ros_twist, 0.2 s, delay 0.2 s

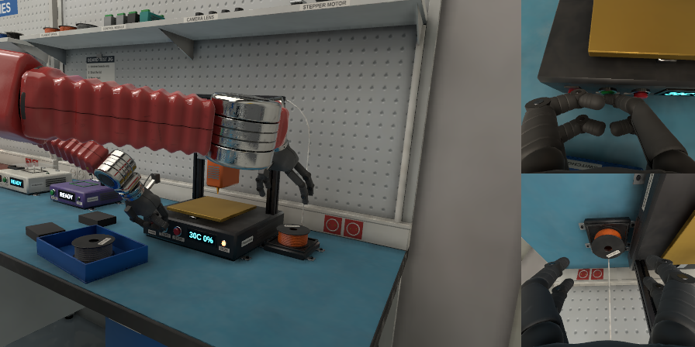R 605 -581 1036, 48 -15 -87, 30 95 0, 111, tips 18 -64 147, 18 64 147, -18 64 147, -18 -64 146. L 567 -232 905, 61 -18 -77, -28 -96 1, 0, tips 0 0 146, 18 -11 108, -18 -11 108, -18 11 108. Camera -307 -698 1226, 97 20 -15, 21 -98 6

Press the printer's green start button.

right_twist: {linear: {x: 0.000, y: 0.000, z: 0.000}, angular: {x: 0.00, y: 0.00, z: 0.00}}
right_gripper: {position: 0.112}
right_thumb: {thumb_x: 0.000, thumb_y: 0.000, thumb_z: 0.000}
right_index: {index_x: 0.000, index_y: 0.000, index_z: 0.000}
right_middle: {middle_x: 0.000, middle_y: 0.000, middle_z: 0.000}
right_ring: {ring_x: 0.000, ring_y: 0.000, ring_z: 0.000}
left_twist: {linear: {x: -0.091, y: 0.024, z: 0.083}, angular: {x: 0.00, y: 0.00, z: 0.00}}
left_gripper: {position: 0.000}
left_thumb: {thumb_x: 0.000, thumb_y: 0.000, thumb_z: 0.000}
left_index: {index_x: 0.000, index_y: 0.000, index_z: 0.000}
left_middle: {middle_x: 0.000, middle_y: 0.000, middle_z: 0.000}
left_ring: {ring_x: 0.000, ring_y: 0.000, ring_z: 0.000}
